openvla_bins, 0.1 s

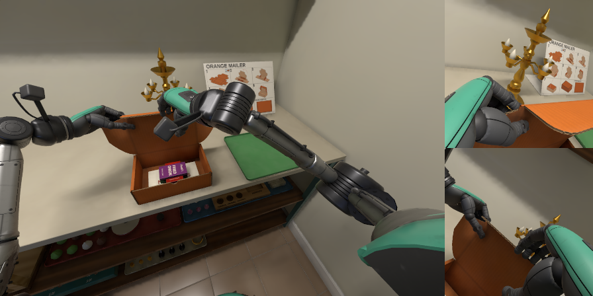R -132 -67 407, -42 38 82, -54 -83 11, 51, tips 15 14 124, 21 80 126, 4 81 125, -12 79 121, -27 83 110. L -283 -71 480, 80 22 56, 25 72 -64, 0, tips 15 -41 124, 20 -54 125, 1 -51 125, -12 -48 122, -27 -49 109. Base. Head -19 33. Camera 1286, 5 -75 -66

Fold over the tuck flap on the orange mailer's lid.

139 122 135 130 128 136 104 128 129 128 128 127 128 128 127 128 128 128 128 128 128 128 128 128 128 128 128 128 0 128 128 128 128 128 128 128 128 128 128 128 128 128 128 128 128 128 128 128 128
